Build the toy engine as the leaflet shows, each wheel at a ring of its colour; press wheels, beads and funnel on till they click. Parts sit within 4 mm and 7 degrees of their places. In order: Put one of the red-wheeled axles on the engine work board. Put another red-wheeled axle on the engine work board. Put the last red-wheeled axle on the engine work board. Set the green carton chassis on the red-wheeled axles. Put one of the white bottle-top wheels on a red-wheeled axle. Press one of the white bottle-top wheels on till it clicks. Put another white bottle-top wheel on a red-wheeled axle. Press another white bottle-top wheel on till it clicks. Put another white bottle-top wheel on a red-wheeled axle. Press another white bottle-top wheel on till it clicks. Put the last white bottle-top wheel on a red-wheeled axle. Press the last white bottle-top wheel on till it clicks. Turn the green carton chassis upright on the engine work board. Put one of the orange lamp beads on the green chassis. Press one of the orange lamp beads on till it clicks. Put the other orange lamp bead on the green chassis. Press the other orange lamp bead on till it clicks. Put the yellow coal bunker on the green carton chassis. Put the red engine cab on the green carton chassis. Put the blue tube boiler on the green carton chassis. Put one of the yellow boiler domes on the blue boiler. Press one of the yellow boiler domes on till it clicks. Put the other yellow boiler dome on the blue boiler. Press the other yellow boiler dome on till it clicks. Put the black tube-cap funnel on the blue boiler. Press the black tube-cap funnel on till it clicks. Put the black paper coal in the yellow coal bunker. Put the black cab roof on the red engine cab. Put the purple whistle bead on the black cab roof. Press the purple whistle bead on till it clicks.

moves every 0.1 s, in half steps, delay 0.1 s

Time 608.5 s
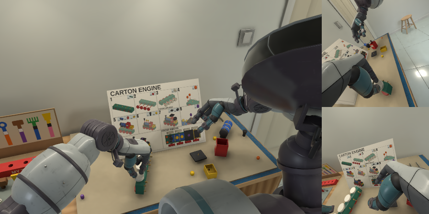C535 R539657446430566473483521596034t522520654i521595655m509555592e694622413 L481681405500600501423501436000t521459653i525433656m509446593e402646295

Lt500495500
Lt500495500
Lt500495500
Lt500499500i500502500
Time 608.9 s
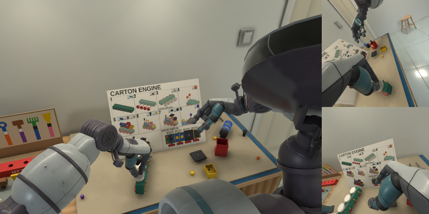C535 R539657446430566473483521596034t522520654i521595655m509555592e694622413 L481681405500600501423501436000t521453653i525435655m509446593e402646295

L500502500t501493497i501508497m500500498
Lt500496498i500505498m500501496
L500504500t500496499i500502499
L500504500m500500497
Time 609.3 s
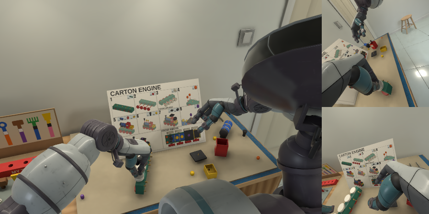C535 R539657446430566473483521596034t522520654i521595655m509555592e694622413 L481681405500600501423501436000t521454653i525438654m509447590e402646295

L500508500i500499500m500499499
L500512500t500496499i500498501m500499500
L500516500m500499502
L500520500t500493498i500501500
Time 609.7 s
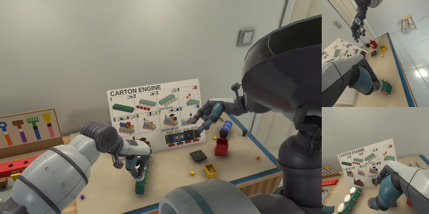C535 R539657446430566473483521596034t522520654i521595655m509555592e694622413 L481682405500600501423501436000t521454654i525438654m509446589e402647295

L500526500t501485495i502511496m499500500
L501534502t502478492i503519492m500500496
L499540503t503474490i504523490
L498542501t503473490i503524489m500500496
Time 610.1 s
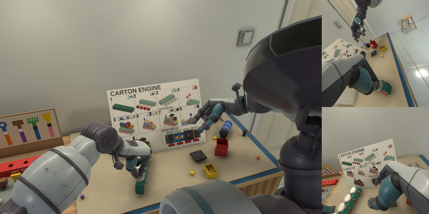C535 R539657446430566473483521596034t522520654i521595655m509555592e694622413 L482683405500600502423501436000t521451653i528438654m509446588e402647295

Lm500500496
Li503523489m500500496
L497526502t504488496i501510496m500500496
L497512502t504491498i500507498m500500499
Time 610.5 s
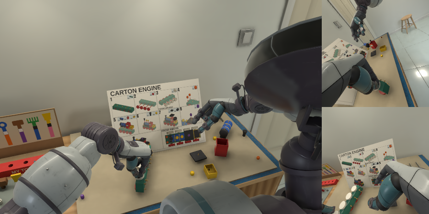C535 R539657446430566473483521596034t522520654i521595655m509555592e694622413 L482683405500600502423501436000t518450653i526439654m509445583e402647295

L498498501500500500500t506478492i503519492
L498490501i503520491m500499499
L500488500t503499500i500498501m500500502
Lt503499500m500500505
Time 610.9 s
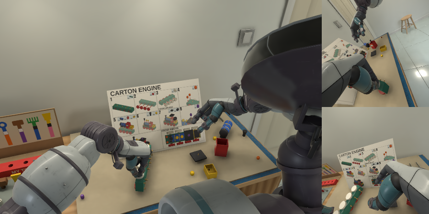C535 R538657446430566473483521596034t522520654i521595655m509555592e694622413 L481682405500600502423501436000t518450653i526438654m509445582e402647295

Lt506476491i503522490m500501504
L500498500t505474490i504526489m500500499
Li504525489m500500496
Lt505479492i503521491
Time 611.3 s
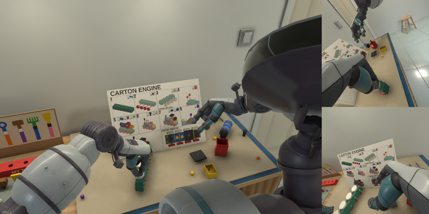C535 R539657446430566473483521596034t522520654i521595655m509555592e694622413 L481681405500600502423501436000t518448653i526437655m509446584e402647295

Lt504496499i500503499m500500499
Li500503499m500499498
Lt503497498i500503499m500499497
Lt502499499i500501500m500499498
Lm500501503
